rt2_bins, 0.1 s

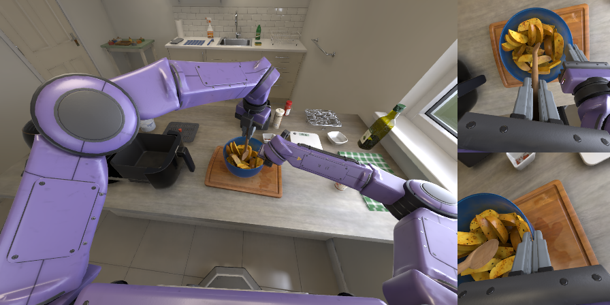R 573 -147 120, 55 -4 -84, -33 -93 -17, 4. L 551 -48 277, 16 4 -99, -47 -88 -11, 11. Base. Head 2 48. Camera 129 4 640, 67 3 -74, 4 -100 0

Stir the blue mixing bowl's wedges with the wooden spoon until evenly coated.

0 128 128 128 128 128 128 247 129 128 135 128 128 128 255 128 128 128 128 128
